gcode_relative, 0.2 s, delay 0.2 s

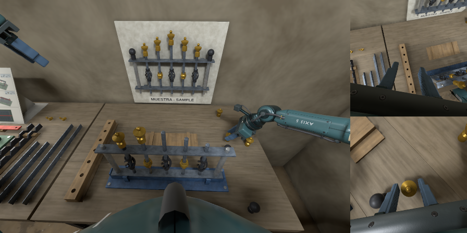R 533 -265 43, 24 39 -89, 86 -51 0, 41. L 487 375 424, 39 -18 -90, -45 -89 -1, 44. Base. Head 0 43. Camera 112 0 563, 73 0 -69, 0 -100 0

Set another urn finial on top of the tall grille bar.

T1 G91 G1 X0.0 Y0.0 Z3.0 A0.0 B0.0 C0.0 S1.1
